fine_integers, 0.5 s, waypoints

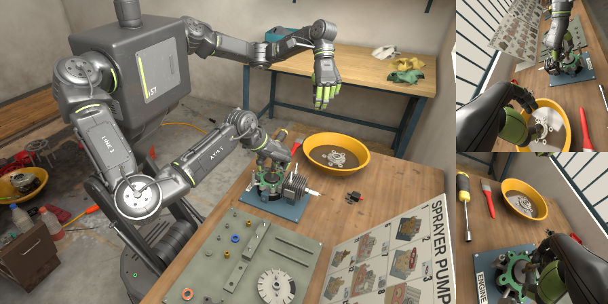R 451 31 912, 0 1 -100, 72 70 1, 7, tips 18 30 107, 18 61 108, 6 45 64, -11 42 57, -22 42 52. L 493 281 1032, 2 -1 -100, -48 87 -2, 26, tips 15 -26 124, 23 -67 125, 6 -67 125, -10 -40 66, -21 -39 60. Base. Camera 662 -599 1476, -40 69 -60, 87 49 -2
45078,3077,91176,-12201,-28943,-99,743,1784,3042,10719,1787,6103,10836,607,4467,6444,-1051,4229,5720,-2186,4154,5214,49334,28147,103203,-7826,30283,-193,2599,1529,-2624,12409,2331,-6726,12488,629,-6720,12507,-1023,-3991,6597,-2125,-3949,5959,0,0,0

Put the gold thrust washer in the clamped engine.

45146,3028,90944,-12201,-28948,-98,0,1756,3231,10518,1904,5445,10491,608,4475,6446,-1021,4208,5735,-2124,4065,5278,49336,28153,103199,-7826,30284,-189,2605,1521,-2571,12461,2329,-6753,12486,627,-6778,12511,-1031,-4008,6524,-2092,-3951,5979,4,4,-1
